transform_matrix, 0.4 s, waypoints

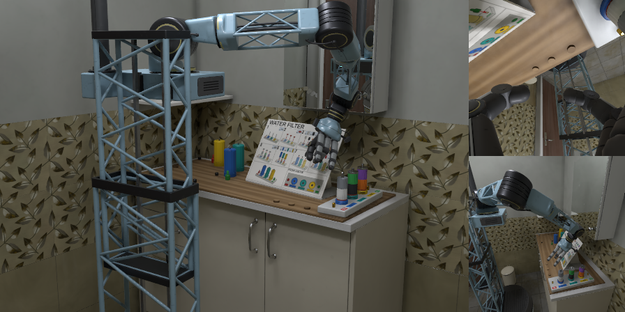R 553 -257 1034, -37 31 -88, -71 -70 6, 48, tips 0 -37 158, 30 124 157, 0 35 160, -30 124 157. Base. Camera -1356 -1179 1493, 81 54 -20, 56 -83 0
matrix: 0.592 -0.714 -0.372 0.553 -0.648 -0.697 0.307 -0.257 -0.479 0.060 -0.876 1.034; gripper: 0.048; thumb: 0.000 -0.037 0.158; index: 0.030 0.124 0.157; middle: 0.000 0.035 0.160; ring: -0.030 0.124 0.157
base: 0.000 0.000 0.000

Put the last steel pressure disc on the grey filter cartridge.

matrix: 0.721 -0.632 -0.284 0.549 -0.610 -0.773 0.172 -0.107 -0.328 0.049 -0.943 1.016; gripper: 0.049
